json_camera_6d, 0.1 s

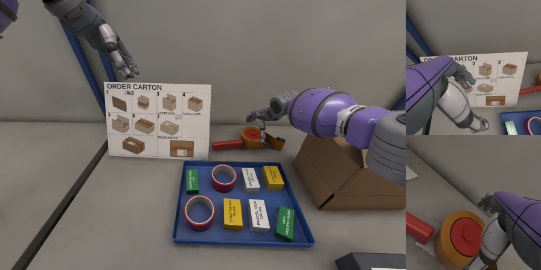R 226 -14 700, 0 77 64, -14 -64 76, 96, tips 15 -29 113, 21 122 113, 4 123 115, -13 124 110. L -179 -158 394, 45 78 45, 22 38 -90, 70, tips 15 -5 124, 21 -89 125, 4 -89 125, -12 -90 122. Base. Head 2 40. Camera 506, 0 -77 -64
{"right": {"position": [0.226, -0.014, 0.700], "rotation": [-0.990, 0.085, -0.108, -0.138, -0.638, 0.758], "gripper": 0.096, "thumb": [0.015, -0.029, 0.113], "index": [0.021, 0.122, 0.113], "middle": [0.004, 0.123, 0.115], "ring": [-0.013, 0.124, 0.110]}, "left": {"position": [-0.179, -0.158, 0.394], "rotation": [0.866, -0.499, 0.002, 0.224, 0.385, -0.895], "gripper": 0.070, "thumb": [0.015, -0.005, 0.124], "index": [0.021, -0.089, 0.125], "middle": [0.004, -0.089, 0.125], "ring": [-0.012, -0.090, 0.122]}, "base": [0.000, 0.000, 0.000], "head": [0.029, 0.698]}

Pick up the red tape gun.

{"right": {"position": [0.226, 0.002, 0.713], "rotation": [-0.990, 0.086, -0.108, -0.138, -0.639, 0.757], "gripper": 0.096, "thumb": [0.015, -0.029, 0.113], "index": [0.021, 0.123, 0.113], "middle": [0.004, 0.122, 0.114], "ring": [-0.013, 0.124, 0.110]}, "left": {"position": [-0.179, -0.158, 0.394], "rotation": [0.866, -0.499, 0.002, 0.224, 0.385, -0.895], "gripper": 0.070, "thumb": [0.015, -0.004, 0.124], "index": [0.021, -0.089, 0.125], "middle": [0.004, -0.090, 0.125], "ring": [-0.012, -0.090, 0.122]}, "base": [0.000, 0.000, 0.000], "head": [0.029, 0.698]}
